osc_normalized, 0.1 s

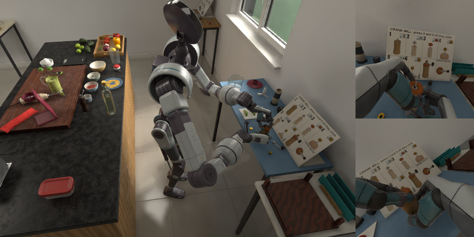R 643 -15 911, 37 80 -48, 91 -42 -1, 28, tips 21 24 153, 22 89 155, 9 56 79. L 644 -2 974, 32 -54 -78, -86 -51 0, 29, tips 27 -24 153, 22 -92 154, 9 -56 78. Base. Camera 217 -1126 2036, -12 71 -69, 99 17 0

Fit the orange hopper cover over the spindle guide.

[0.000, 0.000, 0.000, 0.000, 0.000, 0.000, 0.78, 0.000, 0.000, 0.000, 0.000, 0.000, 0.000, 0.000, 0.000, 0.000, 0.000, 0.000, 0.000, 0.000, 0.000, 0.000, 0.76, 0.000, 0.000, 0.000, 0.000, 0.000, 0.000, 0.000, 0.000, 0.000, 0.000, 0.000, 0.000]
